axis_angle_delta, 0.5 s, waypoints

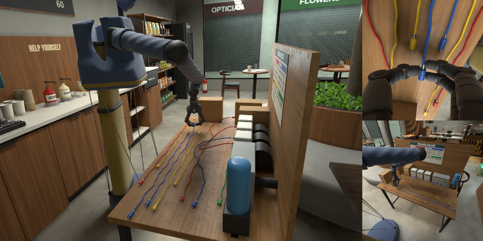R 561 -219 49, 2 7 -100, -100 10 -1, 7, tips 0 -15 157, 15 13 159, -15 15 160. Base. Camera 543 -1743 637, -5 94 -34, 100 4 -5

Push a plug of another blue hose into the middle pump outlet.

position: 1.5 -3.7 3.9; rotation: 0.04 0.20 -0.98 10.8; gripper: 0.0; thumb: 0.0 0.9 -0.4; index: 0.0 -0.8 -0.4; middle: 0.0 -0.9 -0.4
